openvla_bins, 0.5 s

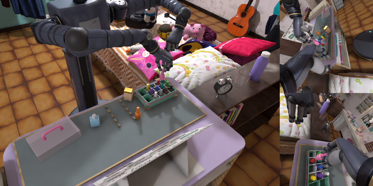R 123 -128 1113, -1 73 68, 100 -3 4, 6, tips 15 35 124, 24 54 125, 6 58 125, -10 42 58, -22 41 53. L 180 -253 1260, -2 73 69, 54 -57 62, 24, tips 15 -27 124, 24 -66 125, 6 -66 125, -10 -40 66, -21 -39 60. Base. Camera 831, 3 -73 -68

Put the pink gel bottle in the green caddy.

137 129 153 128 128 128 0 128 128 128 128 128 128 128 128 128 128 128 128 128 128 128 128 128 128 128 128 128 64 128 128 128 128 128 128 128 128 128 128 128 128 128 128 128 128 128 128
